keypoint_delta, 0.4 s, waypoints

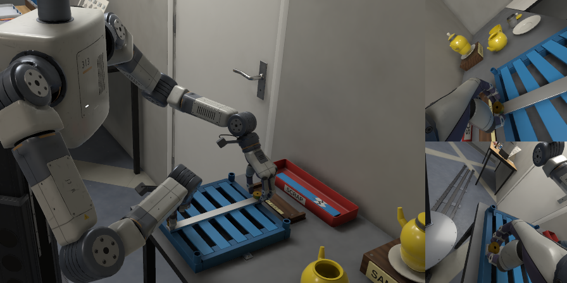R -74 841 1105, -1 100 0, -16 0 99, 19, tips 17 29 124, 24 64 125, 6 63 125, -10 41 57, -22 41 52. L 177 839 1258, -1 100 -1, -66 0 75, 34, tips 15 -23 124, 24 -72 125, 6 -71 125, -10 -40 66, -22 -39 59. Base. Camera 1663, 2 47 88, 100 -5 0

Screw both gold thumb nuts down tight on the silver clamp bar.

R501501501477500522523500481t500524492i498489496m500488495r499501499l500501499 L500501501479499456524499546t500500500m500500500r500500499l500500500 B500500500
